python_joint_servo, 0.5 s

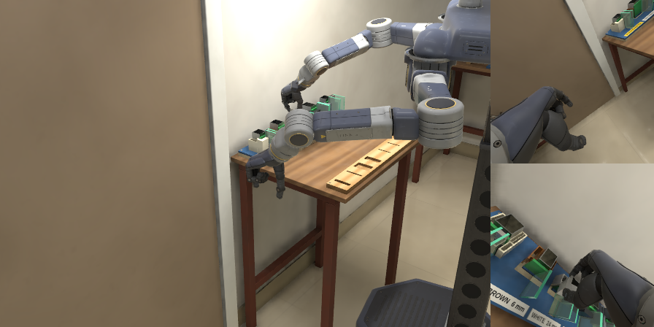R joints 18 82 -100 74 45 -77 73, 607 -109 122, -4 -21 -98, 98 -18 0, 14, tips 15 26 124, 15 66 125, 6 45 63, -10 43 56, -22 41 51. L joints 103 89 -96 83 115 -55 -45, 390 539 180, 0 0 -100, -96 26 0, 43, tips 15 -7 125, 15 -86 125, 6 -43 74, -10 -40 66, -21 -39 59. Torso joints 643. Base. Camera -155 1599 880, 44 -77 -46, -88 -48 -3
right.servo_j([0.312, 1.434, -1.738, 1.297, 0.789, -1.350, 1.267])
right.gripper.move(0.014)
right.move_thumb(0.015, 0.026, 0.124)
right.move_index(0.015, 0.066, 0.125)
right.move_middle(0.006, 0.045, 0.063)
right.move_ring(-0.010, 0.043, 0.056)
right.move_little(-0.022, 0.041, 0.051)
left.servo_j([1.795, 1.554, -1.677, 1.444, 2.006, -0.956, -0.779])
left.gripper.move(0.043)
left.move_thumb(0.015, -0.007, 0.125)
left.move_index(0.015, -0.086, 0.125)
left.move_middle(0.006, -0.043, 0.074)
left.move_ring(-0.010, -0.040, 0.066)
left.move_little(-0.021, -0.039, 0.059)
torso.move(0.643)
base.move(0.000, 0.000, 0.000)

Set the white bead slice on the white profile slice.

right.servo_j([0.305, 1.420, -1.743, 1.287, 0.777, -1.343, 1.274])
right.gripper.move(0.001)
right.move_thumb(0.016, 0.044, 0.119)
right.move_index(0.017, 0.049, 0.120)
right.move_middle(0.006, 0.044, 0.063)
right.move_ring(-0.010, 0.042, 0.056)
right.move_little(-0.021, 0.041, 0.052)
left.move_index(0.015, -0.087, 0.126)
left.move_little(-0.021, -0.040, 0.059)
